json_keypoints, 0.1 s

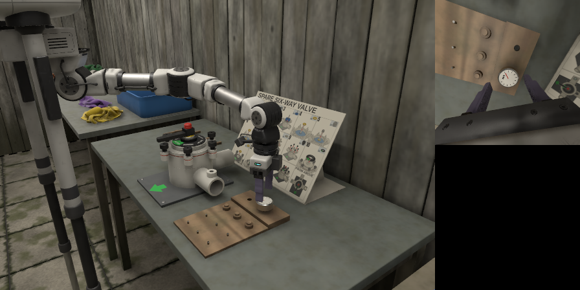R 519 -602 841, -1 0 -100, 92 38 -1, 68. Base. Camera -109 -1154 1310, 60 71 -37, 76 -65 -3
{"arm": {"points": [519.7, -601.8, 960.6, 478.1, -618.8, 840.9, 559.6, -585.1, 840.3]}, "base": [0.0, 0.0, 0.000]}

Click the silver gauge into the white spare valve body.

{"arm": {"points": [521.1, -602.1, 951.6, 479.5, -619.1, 832.0, 561.0, -585.4, 831.3]}, "base": [-0.2, -0.1, 0.000]}
